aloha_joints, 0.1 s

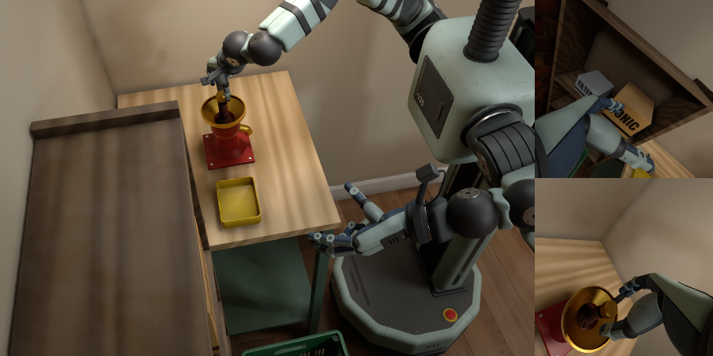R joints 135 -7 23 77 67 -35 41, 570 -210 1027, 0 0 -100, 31 -95 0, 57, tips 13 4 105, 20 71 105, 5 75 105, -9 34 56. L joints 157 94 72 129 68 -2 35, 451 312 1197, 57 -79 -22, -71 -61 35, 81, tips 13 11 103, 20 -89 104, 5 -89 105, -9 -33 56. Torso joints 700. Base. Camera 623 716 1833, -11 -61 -78, -98 20 -2
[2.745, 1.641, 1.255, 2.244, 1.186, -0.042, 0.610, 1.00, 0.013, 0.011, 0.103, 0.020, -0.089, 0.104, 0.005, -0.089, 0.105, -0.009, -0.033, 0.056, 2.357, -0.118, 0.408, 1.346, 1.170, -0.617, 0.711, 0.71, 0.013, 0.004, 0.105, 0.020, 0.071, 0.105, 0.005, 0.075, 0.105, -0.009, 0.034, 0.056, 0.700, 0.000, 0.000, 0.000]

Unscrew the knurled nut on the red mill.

[2.746, 1.640, 1.256, 2.243, 1.187, -0.044, 0.611, 1.00, 0.013, 0.010, 0.103, 0.020, -0.089, 0.104, 0.005, -0.089, 0.105, -0.009, -0.033, 0.056, 2.330, -0.110, 0.418, 1.365, 1.158, -0.582, 0.748, 0.48, 0.013, 0.015, 0.105, 0.020, 0.064, 0.106, 0.005, 0.064, 0.105, -0.009, 0.034, 0.055, 0.700, 0.000, 0.000, 0.000]
